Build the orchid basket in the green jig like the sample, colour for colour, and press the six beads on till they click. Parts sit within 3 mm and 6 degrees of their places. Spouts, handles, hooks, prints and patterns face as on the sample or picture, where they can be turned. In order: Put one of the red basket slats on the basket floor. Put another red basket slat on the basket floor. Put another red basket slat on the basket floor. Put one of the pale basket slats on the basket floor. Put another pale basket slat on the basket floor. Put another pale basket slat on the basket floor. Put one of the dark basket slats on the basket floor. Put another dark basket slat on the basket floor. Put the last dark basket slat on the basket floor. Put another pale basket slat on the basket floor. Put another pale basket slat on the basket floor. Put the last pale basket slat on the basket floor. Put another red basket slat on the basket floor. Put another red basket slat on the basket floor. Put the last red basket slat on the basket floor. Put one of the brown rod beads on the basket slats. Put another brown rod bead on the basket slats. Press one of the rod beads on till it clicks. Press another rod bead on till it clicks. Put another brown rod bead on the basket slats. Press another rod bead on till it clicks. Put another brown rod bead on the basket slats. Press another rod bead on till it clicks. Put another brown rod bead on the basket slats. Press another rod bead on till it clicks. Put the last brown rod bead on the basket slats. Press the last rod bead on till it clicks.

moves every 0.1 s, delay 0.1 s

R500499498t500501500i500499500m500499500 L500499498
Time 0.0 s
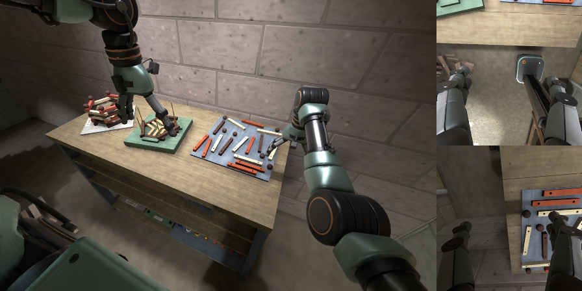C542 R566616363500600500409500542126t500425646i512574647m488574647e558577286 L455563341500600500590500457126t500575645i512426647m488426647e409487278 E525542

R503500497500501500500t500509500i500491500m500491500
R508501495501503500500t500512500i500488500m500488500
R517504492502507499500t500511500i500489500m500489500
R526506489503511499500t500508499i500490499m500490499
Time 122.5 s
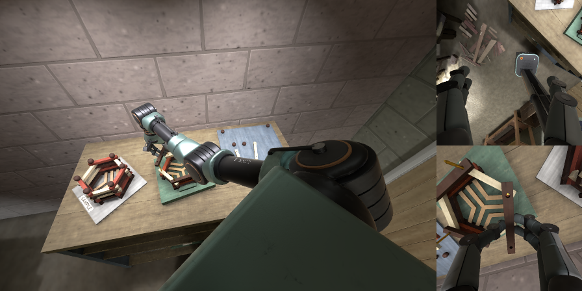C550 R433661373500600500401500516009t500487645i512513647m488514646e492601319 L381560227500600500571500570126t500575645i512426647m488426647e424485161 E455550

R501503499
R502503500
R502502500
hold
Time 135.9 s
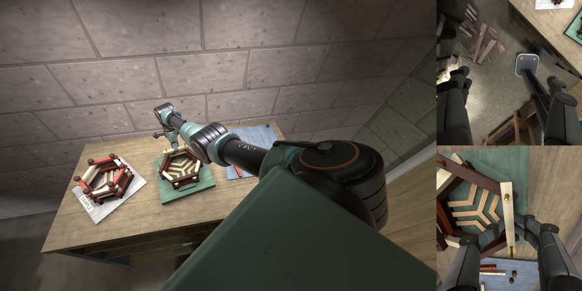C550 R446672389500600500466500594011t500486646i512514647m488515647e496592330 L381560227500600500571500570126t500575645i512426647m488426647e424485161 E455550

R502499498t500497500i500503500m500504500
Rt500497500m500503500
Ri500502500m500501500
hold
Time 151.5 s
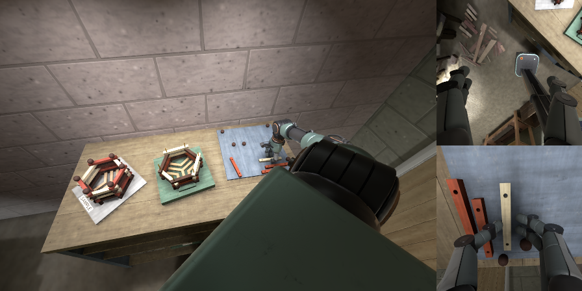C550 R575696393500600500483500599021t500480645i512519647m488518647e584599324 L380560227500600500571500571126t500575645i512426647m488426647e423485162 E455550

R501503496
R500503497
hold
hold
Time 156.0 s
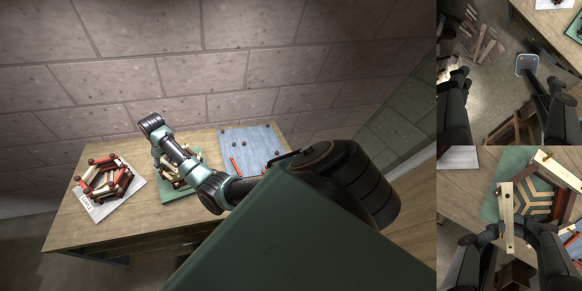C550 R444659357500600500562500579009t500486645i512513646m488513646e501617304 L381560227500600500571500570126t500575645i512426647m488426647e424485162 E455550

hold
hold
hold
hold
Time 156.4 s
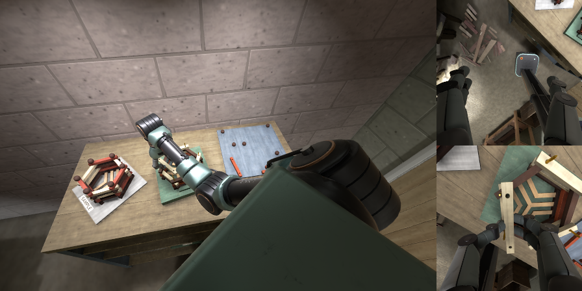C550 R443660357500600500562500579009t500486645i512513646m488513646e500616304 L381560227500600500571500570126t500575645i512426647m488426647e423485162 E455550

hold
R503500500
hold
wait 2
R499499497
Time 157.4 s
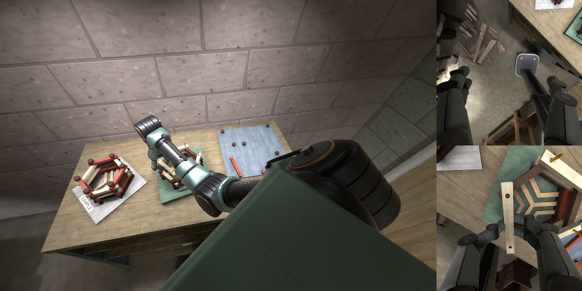C550 R441660355500600500562500578009t500486645i512513646m488513646e499616302 L381560227500600500571500570126t500575645i512426647m488426647e423485162 E455550

R500503498
R501503499
R502502500
R502503500
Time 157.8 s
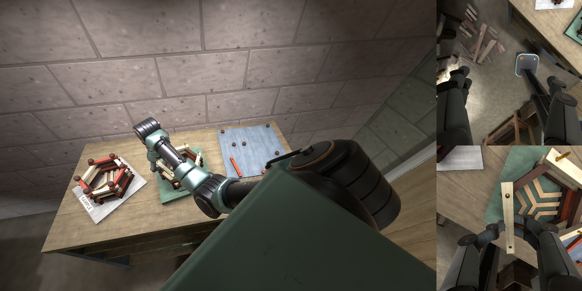C550 R440662354500600500562500578009t500486645i512513646m488513646e499616302 L381560227500600500571500570126t500575645i512426647m488426647e424485162 E455550

R502503500
R501502500
R501500500
hold
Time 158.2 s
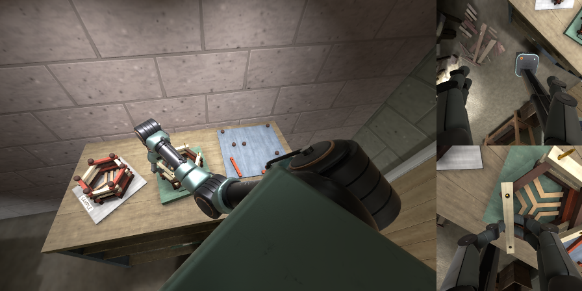C550 R441663354500600500562500578009t500486645i512513646m488513646e499617301 L381560227500600500571500570126t500575645i512426647m488426647e423485162 E455550

hold
R502504500
R502511499
R501516499
R501519500t500518491i500484493m500484493
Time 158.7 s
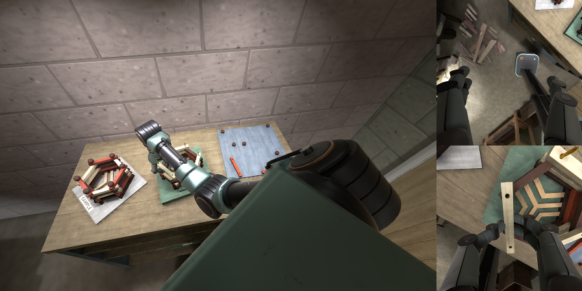C550 R441666354500600500562500578009t500486645i512513646m488513646e500617301 L381560227500600500571500570126t500575645i512426647m488426647e423485162 E455550

R502514500t500506498i500495498m500494498
R502508500t500499500i500501500m500501500
R501503500t500498500i500502500m500502500
Rt500497500i500503500m500503500
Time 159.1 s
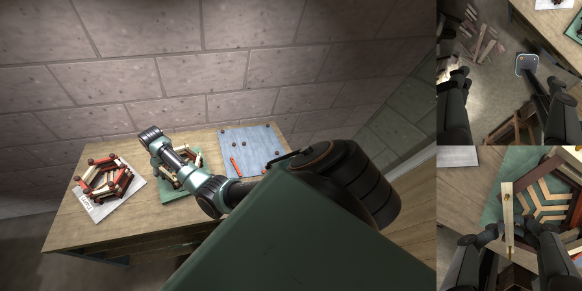C550 R441672354500600500562500578012t500485645i512514647m488513647e500617301 L381560227500600500571500570126t500575645i512426647m488426647e424485162 E455550

Ri500503500m500503500
hold
Ri500502500m500502500
R501494499t500499500i500502500m500502500
R502488499
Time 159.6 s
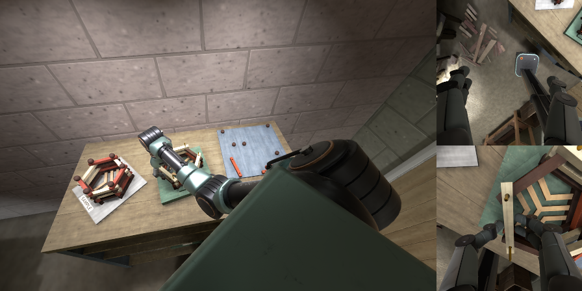C550 R441672354500600500562500578018t500482645i512517647m488517647e500617301 L381560227500600500571500570126t500575645i512426647m488426647e423485162 E455550

R502480500
R502474500t500499500
R505474501500499500500
R509479503500498500500
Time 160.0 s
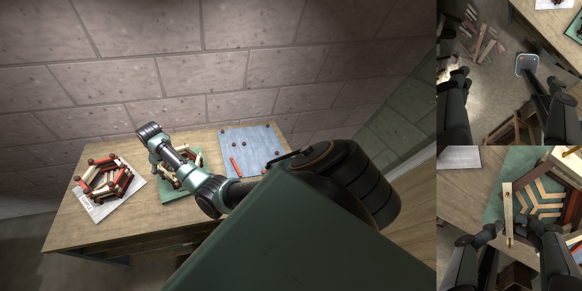C550 R441663354500600500562500578020t500481645i512518647m488518647e500617301 L381560227500600500571500570126t500575645i512426647m488426647e423485162 E455550

R518484506500497501500
R529488509500495501500
R542493514501493501500
R550497517501491502500
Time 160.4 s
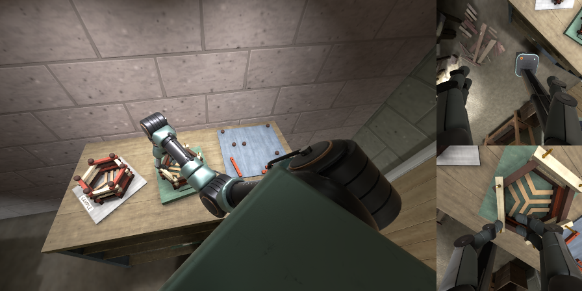C550 R450657358499600501557500582021t500480645i512518647m488518647e509621304 L381560227500600500571500570126t500575645i512426647m488426647e424485162 E455550

R558499519500490502500
R560500520500489502500
R562501520500489501500
R560503519499489501500
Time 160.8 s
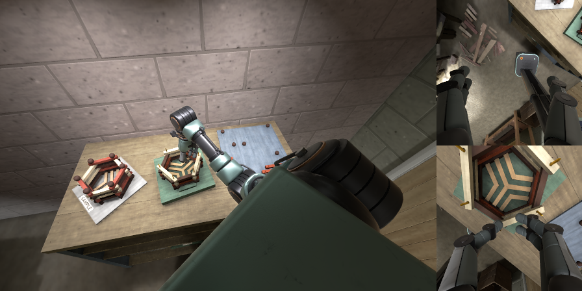C550 R472656365496600501545501589021t500480645i512518647m488518647e528624311 L381560227500600500571500570126t500575645i512426647m488426647e423485162 E455550

R560506518499489500500
R559509516499489499500
R560512514499489499500
R560514513499490499500
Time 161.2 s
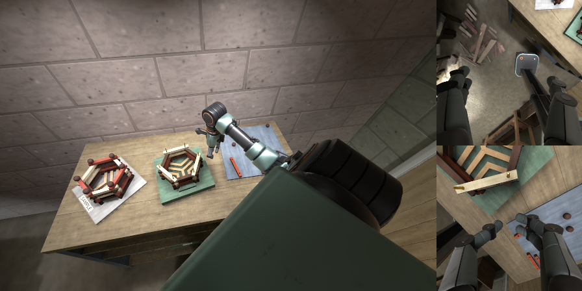C550 R498659373496600499529502596021t500480645i512519647m488518647e557617320 L380560227500600500571500571126t500575645i512426647m488426647e423485162 E455550

R559516512499490499500
R560518511499489499500
R559518509500490499500
R559517508500490499500
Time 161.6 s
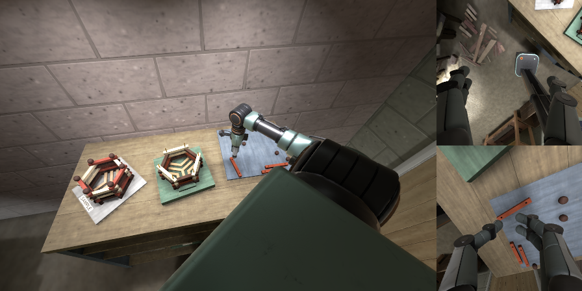C550 R527668379498600497511503599021t500480645i512519647m488518647e586597324 L380560227500600500571500571126t500575645i512426647m488426647e423485162 E455550

R558517507500490500500
R558518505500491500500
R558519503501491499500
R559520502501491499500
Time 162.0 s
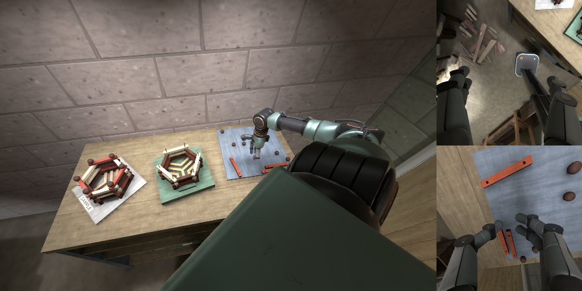C550 R550675382499600497499503600021t500480645i512519647m488518647e594585325 L380560227500600500571500571126t500575645i512426647m488426647e423485162 E455550

R552519500501493500500
R546519497502495500500
R536516495502496499500
R526512495501497499500
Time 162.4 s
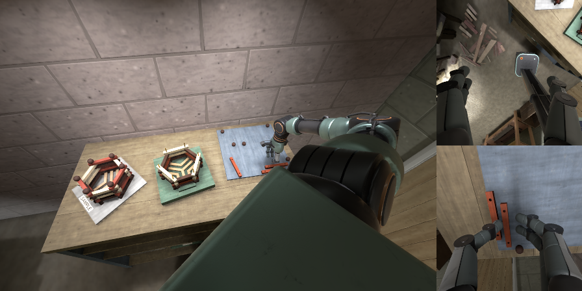C550 R575686383500600499487501599021t500480645i512519647m488518647e598579324 L380560227500600500571500570126t500575645i512426647m488426647e422485162 E455550

R517508496501498500500
R509504498
hold
hold
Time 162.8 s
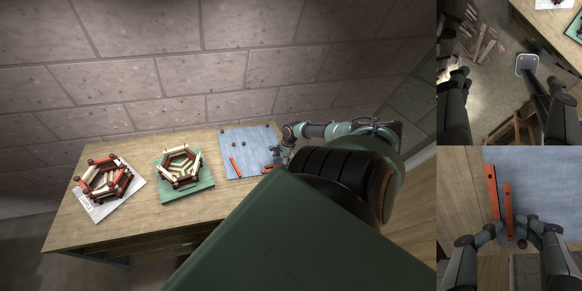C550 R582689382500600500484500599021t500480645i512519647m488518647e599580322 L380560227500600500571500571126t500575645i512426647m488426647e422485162 E455550

hold
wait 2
R499498497
hold
hold
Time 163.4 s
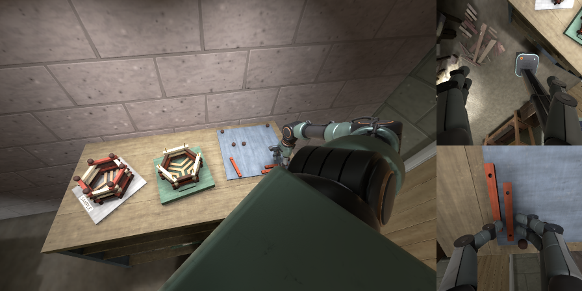C550 R582689382500600500484500599021t500480645i512519647m488518647e599580323 L380560227500600500571500570126t500575645i512426647m488426647e423485162 E455550

hold
R500503502
R500508503
R499511502
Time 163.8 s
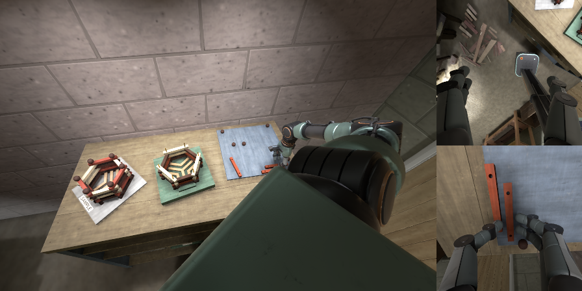C550 R582689382500600500484500599021t500480645i512519647m488518647e599581322 L380560227500600500571500570126t500575645i512426647m488426647e423485162 E455550

R499511502
R499509501
R500504500
R500501502
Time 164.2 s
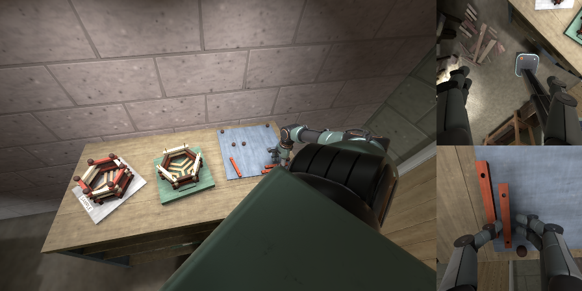C550 R581694383500600500484500599021t500480645i512519647m488518647e595590320 L380560227500600500571500570126t500575645i512426647m488426647e423485162 E455550

R499500505
R499499507
R499499508
R499500506
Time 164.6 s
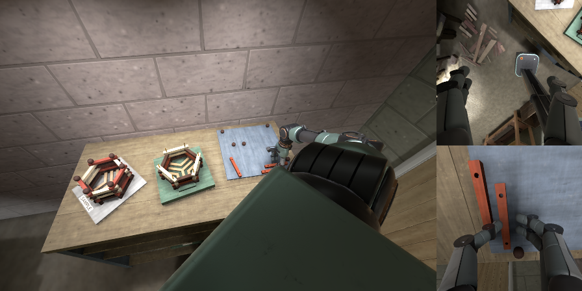C550 R581695386500600500484500599021t500480645i512519647m488518647e593592321 L380560227500600500571500570126t500575645i512426647m488426647e423485162 E455550

R499500503
R501501498
R501503495t500501501
R501505495
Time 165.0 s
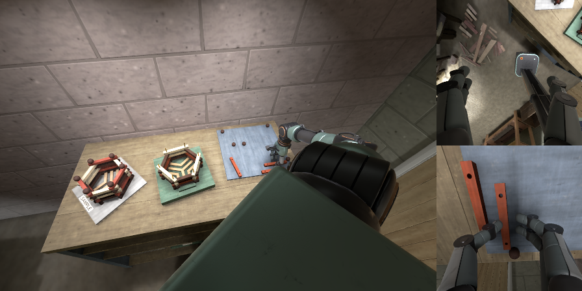C550 R581695387500600500484500599021t500480645i512519647m488518647e592594321 L380560227500600500571500570126t500575645i512426647m488426647e423485162 E455550

R501505497
R501502498
R500500498t500500499
hold
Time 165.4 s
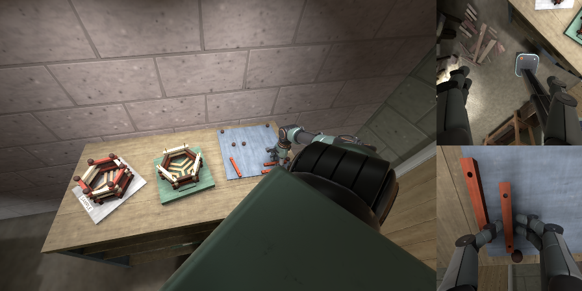C550 R581697386500600500484500599020t500481646i512519647m488518647e591595320 L380560227500600500571500570126t500575645i512426647m488426647e423485162 E455550

Rt500506500i500495500m500496500
Rt500505500m500495500
Rt500505500i500495500m500495500
Rt500503500i500494500m500495500
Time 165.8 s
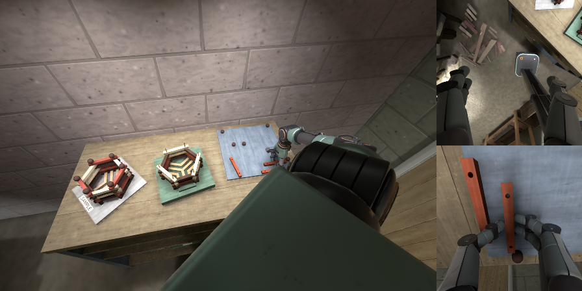C550 R581697386500600500484500599014t500485646i512515647m488516647e591595320 L380560227500600500571500570126t500575645i512426647m488426647e423485162 E455550

Rt500506498i500496499m500496499
Rt500516493i500489495m500489495
Rt500525486i500483491m500483491
Rt500526485i500480490m500481490
Rt500526486m500481491
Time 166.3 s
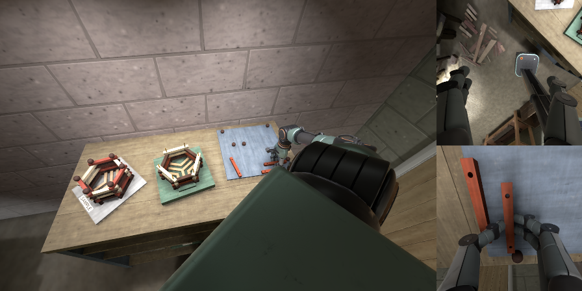C550 R581697386500600500484500599010t500486645i512513646m488514646e591595320 L380560227500600500571500570126t500575645i512426647m488426647e423485162 E455550

Rt500525487
R500499499t500524487m500480491
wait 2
R501494499
R500489499
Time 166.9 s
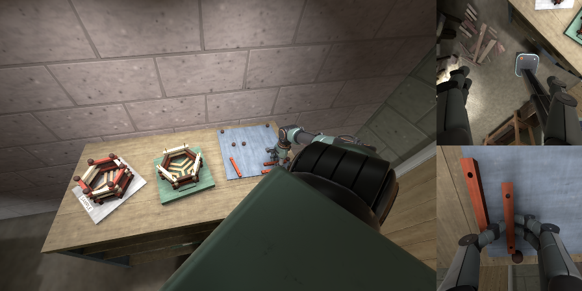C550 R581697386500600500484500599009t500487645i512514646m488514646e592595320 L380560227500600500571500570126t500575645i512426647m488426647e423485162 E455550

R499483499
R495477499500501500500
R486475499500503500500
R476476500500506500500
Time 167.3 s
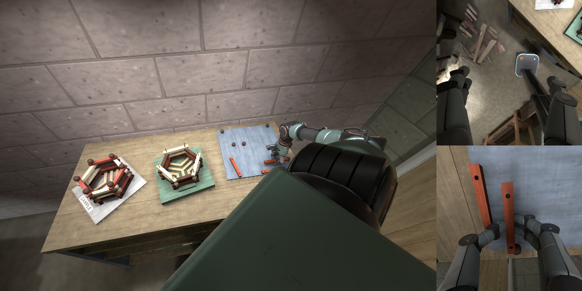C550 R579690386500600500485500599009t500487645i512514646m488514646e596585323 L380560227500600500571500570126t500575645i512426647m488426647e422485162 E455550

R464476501500509500500
R454477501500510500500
R447476501500512500500
R445476501500513501500
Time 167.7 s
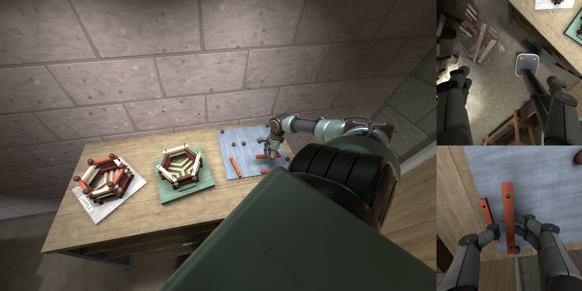C550 R562680387500600500499500600009t500487645i512514646m488514646e594584325 L380560227500600500571500570126t500575645i512426647m488426647e423485162 E455550

R444476502500513501500
R445477502499513500500
R443477501499513500500
R444479501500513500500
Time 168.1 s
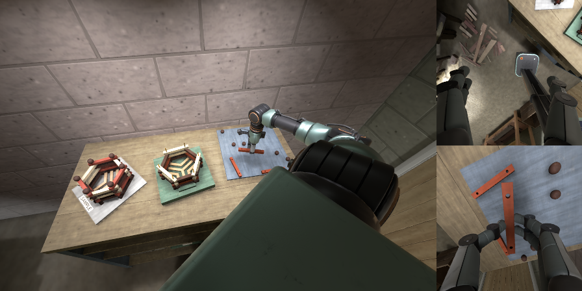C550 R537670388500600499519501598009t500487645i512514646m488514646e582598326 L380560227500600500571500570126t500575645i512426647m488426647e423485162 E455550

R442480501500513500500
R441481501500513500500
R440484501500513500500
R440486500500513500500
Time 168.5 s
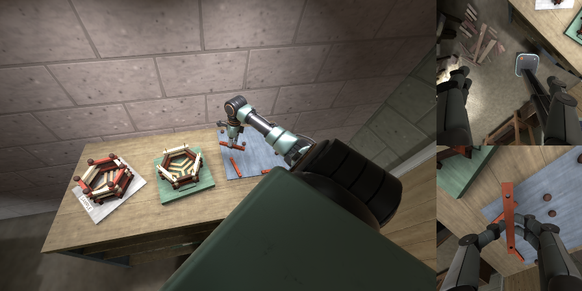C550 R515662389500600499536501593009t500487645i512514646m488514646e565609328 L380560227500600500571500570126t500575645i512426647m488426647e423485162 E455550

R441489500501513500500
R441492500501512500500
R448496499501510500500
R453499499501509500500
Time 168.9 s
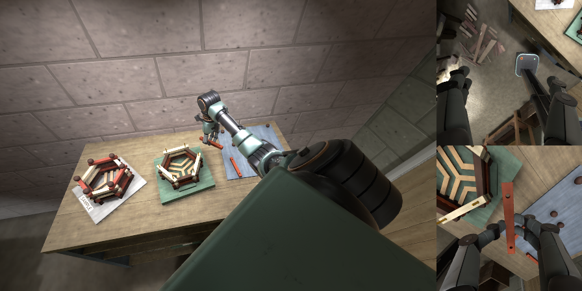C550 R488658390500600499554501584009t500487645i512514646m488514646e537614328 L380560227500600500571500570126t500575645i512426647m488426647e423485162 E455550

R463503499501506500500
R473504499501504500500
R485503499
R493502499
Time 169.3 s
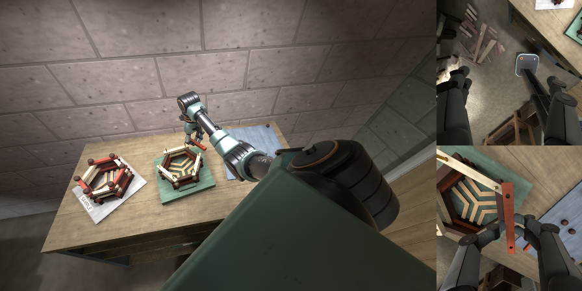C550 R470659389500600500562500578009t500487645i512514646m488514646e518611327 L381560227500600500571500570126t500575645i512426647m488426647e424485161 E455550

R498501499
hold
hold
R501499500500501500500
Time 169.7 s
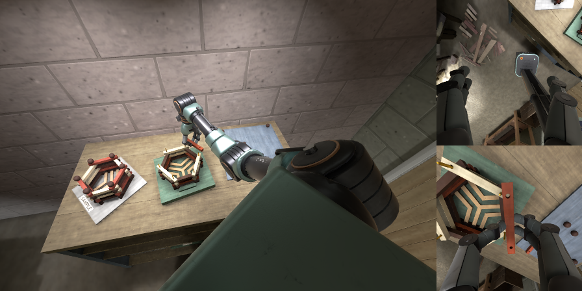C550 R468660389500600500562500578009t500487645i512514646m488514646e517611327 L381560227500600500571500570126t500575645i512426647m488426647e423485161 E455550

hold
hold
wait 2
R502499499t500524488i500479490
hold
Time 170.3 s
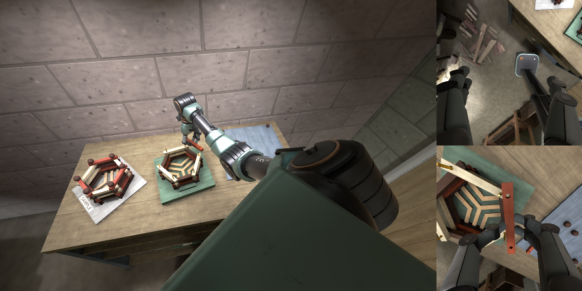C550 R469660389500600500563499578009t500487645i512514646m488514646e517611327 L381560227500600500571500570126t500575645i512426647m488426647e423485161 E455550

R502499499
hold
hold
hold
R499499497
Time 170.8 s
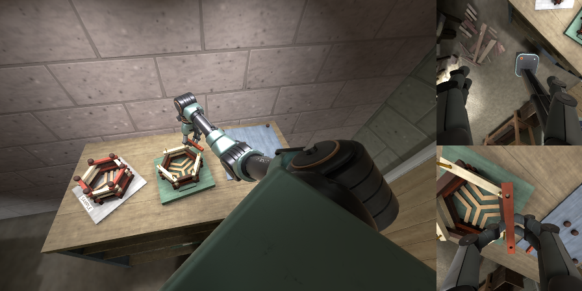C550 R469660389500600500563500578009t500487645i512513646m488514646e518611327 L381560227500600500571500570126t500575645i512426647m488426647e423485161 E455550

R496499495
R495500493
R496500493
R498502495
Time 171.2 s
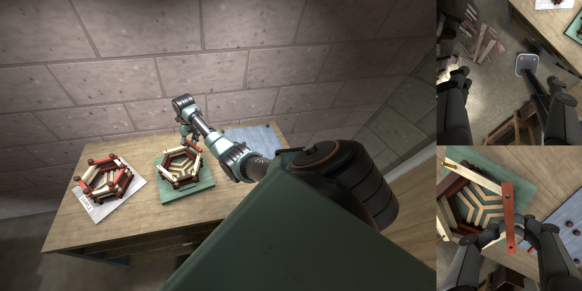C550 R467660387500600500563499578009t500487645i512513646m488514646e517611326 L381560227500600500571500570126t500575645i512426647m488426647e423485161 E455550

R499503498
R500503499
R501503499
R501503499
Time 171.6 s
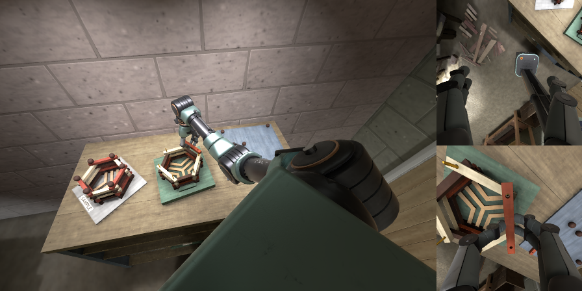C550 R466661387500600500563499578009t500487645i512513646m488514646e516612325 L381560227500600500571500570126t500575645i512426647m488426647e423485162 E455550

R501503499
hold
hold
hold
R501503499
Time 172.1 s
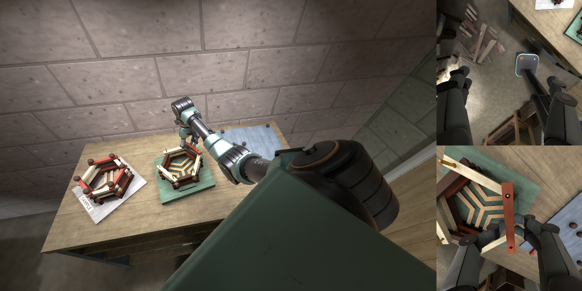C550 R466663387500600500563499578009t500487645i512513646m488514646e516612325 L381560227500600500571500570126t500575645i512426647m488426647e423485162 E455550

R501506499
R502509499
R502510500t500518491i500484493m500485494
R501507500t500506497i500494498m500495498
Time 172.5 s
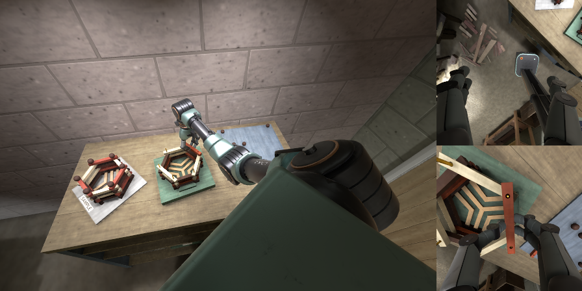C550 R466666386500600500563500578009t500487645i512513646m488514646e516612324 L381560227500600500571500570126t500575645i512426647m488426647e423485162 E455550

R501504499t500499500i500501500m500501500
Rt500498500i500502500m500502500
Rt500497500i500503500m500503500
Ri500503500m500503500
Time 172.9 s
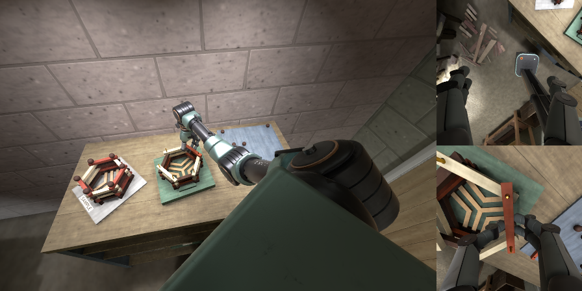C550 R466668386500600500563500578014t500484645i512515647m488516646e516612324 L381560227500600500571500570126t500575645i512426647m488426647e423485162 E455550

hold
R501498500t500498500m500501500
R501494500
R501489500t500498500
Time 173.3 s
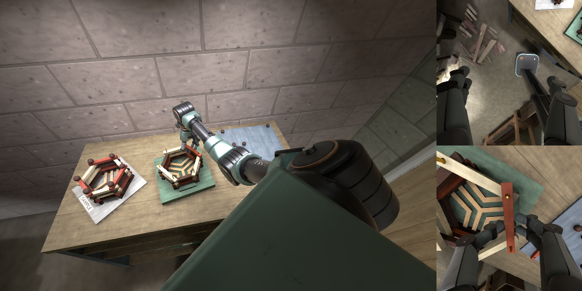C550 R466668387500600500563500578019t500482645i512518647m488518646e516612324 L381560227500600500571500570126t500575645i512426647m488426647e423485162 E455550

R502483499500499500500
R504479499
R510480498500498500500m500501500
R517485498499496500500
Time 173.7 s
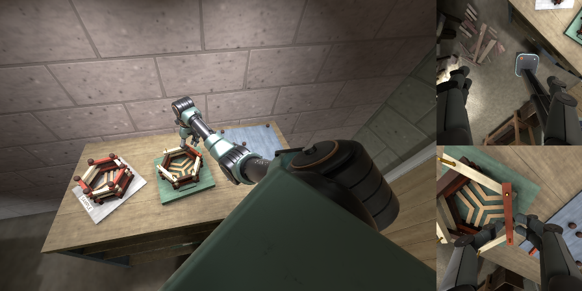C550 R467660387500600501562499578020t500481645i512518647m488518646e518612325 L381560227500600500571500570126t500575645i512426647m488426647e423485162 E455550

R528490498499494500500
R538495498499492500500
R548501498499489500500
R556506497498487500500
